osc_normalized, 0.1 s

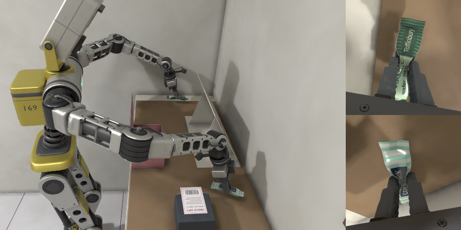R 605 -401 67, 29 -18 -94, 53 85 0, 13. L 608 331 67, 33 -9 -94, -25 -97 0, 16. Base. Camera 194 -1031 808, 24 82 -52, 97 -25 6

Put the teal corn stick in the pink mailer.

[0.000, 0.000, 0.000, 0.000, 0.000, 0.000, 0.76, 0.000, 0.000, 0.000, 0.000, 0.000, 0.000, 0.71, 0.000, 0.000, 0.000]
